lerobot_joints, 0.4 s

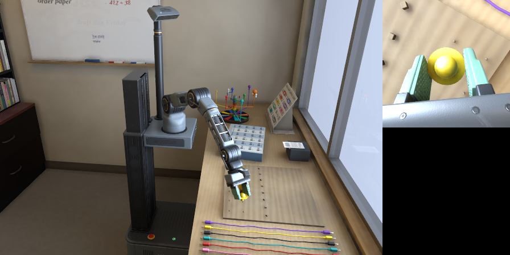R joints 54 61 67 2 20 -4, 461 -546 77, 32 -42 -85, -79 -62 1, 44. Torso joints 573. Base. Camera 371 -1690 896, -11 91 -40, 99 12 1
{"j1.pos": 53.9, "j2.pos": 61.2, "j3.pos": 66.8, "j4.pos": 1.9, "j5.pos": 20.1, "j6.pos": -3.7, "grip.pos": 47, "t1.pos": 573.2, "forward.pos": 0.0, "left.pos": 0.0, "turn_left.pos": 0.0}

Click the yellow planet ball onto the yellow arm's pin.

{"j1.pos": 48.8, "j2.pos": 42.6, "j3.pos": 95.6, "j4.pos": -5.9, "j5.pos": 13.4, "j6.pos": 0.9, "grip.pos": 36, "t1.pos": 573.2, "forward.pos": 0.0, "left.pos": 0.0, "turn_left.pos": 0.0}
